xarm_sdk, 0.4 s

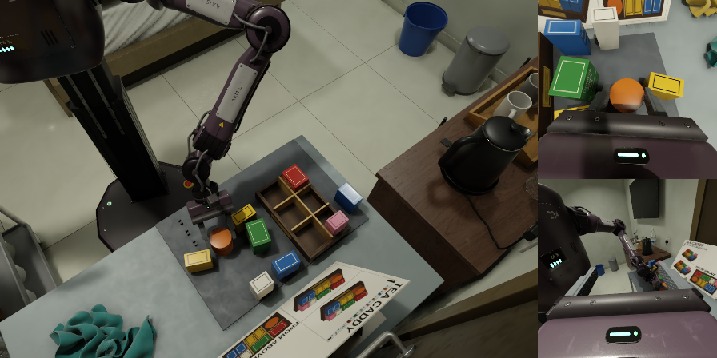R 319 -98 477, -8 99 -7, 99 8 -11, 110. L 483 271 77, 65 6 -75, 9 -100 1, 59. Base. Camera 845 272 1015, -46 16 -87, 29 96 2
right.set_servo_cartesian([319.0, -98.0, 476.7, -121.4, -82.3, 36.0])
right.set_gripper_position(850)
left.set_servo_cartesian([483.0, 271.0, 76.9, 179.6, -41.0, 5.6])
left.set_gripper_position(454)
base.move(0.0, 0.0, 0.0)

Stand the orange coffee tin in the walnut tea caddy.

right.set_servo_cartesian([319.2, -98.0, 476.6, -121.2, -82.3, 35.8])
left.set_servo_cartesian([483.2, 271.6, 95.9, 179.5, -41.1, 5.6])
left.set_gripper_position(408)
base.move(-0.2, 0.0, 0.0)
